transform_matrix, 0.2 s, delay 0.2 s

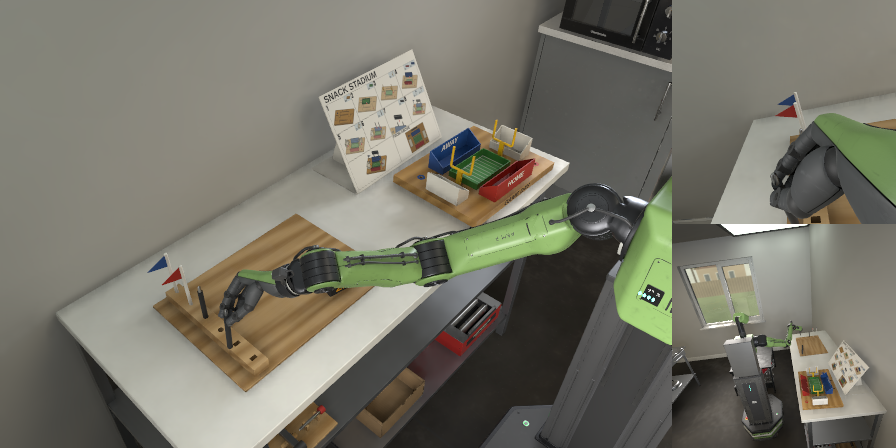R 627 -624 1020, 72 -15 -68, -23 -97 -3, 5, tips 14 35 125, 22 55 126, 3 55 125, -12 48 122. Base. Camera 1040 57 1917, -55 -52 -65, -68 73 0
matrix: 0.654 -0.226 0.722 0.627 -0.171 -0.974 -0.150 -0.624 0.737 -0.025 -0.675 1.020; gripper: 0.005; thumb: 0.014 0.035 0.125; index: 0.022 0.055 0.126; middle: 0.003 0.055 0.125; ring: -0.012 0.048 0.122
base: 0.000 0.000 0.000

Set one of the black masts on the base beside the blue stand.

matrix: 0.659 -0.221 0.719 0.628 -0.171 -0.975 -0.143 -0.623 0.732 -0.029 -0.680 1.019; gripper: 0.000; thumb: 0.016 0.048 0.121; index: 0.021 0.045 0.122; middle: 0.004 0.052 0.124
